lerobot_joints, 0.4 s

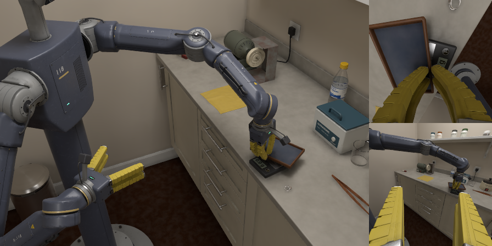R joints -3 42 19 132 -83 78 -65, 393 -249 1132, 28 96 -7, 96 -28 -3, 110. L joints 91 7 -115 52 124 -87 -135, 764 97 927, 7 14 -99, -41 -90 -15, 4. Camera 824 -947 1854, -26 76 -60, 96 29 -5
{"right_j1.pos": -3.3, "right_j2.pos": 42.2, "right_j3.pos": 19.4, "right_j4.pos": 131.5, "right_j5.pos": -82.9, "right_j6.pos": 77.5, "right_j7.pos": -64.9, "right_grip.pos": 100, "left_j1.pos": 90.7, "left_j2.pos": 6.7, "left_j3.pos": -115.3, "left_j4.pos": 51.6, "left_j5.pos": 123.6, "left_j6.pos": -87.4, "left_j7.pos": -134.6, "left_grip.pos": 3}

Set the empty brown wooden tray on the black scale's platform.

{"right_j1.pos": -3.3, "right_j2.pos": 42.2, "right_j3.pos": 19.4, "right_j4.pos": 131.5, "right_j5.pos": -82.9, "right_j6.pos": 77.5, "right_j7.pos": -64.8, "right_grip.pos": 100, "left_j1.pos": 89.1, "left_j2.pos": 7.4, "left_j3.pos": -113.8, "left_j4.pos": 51.3, "left_j5.pos": 123.4, "left_j6.pos": -85.7, "left_j7.pos": -136.2, "left_grip.pos": 0}
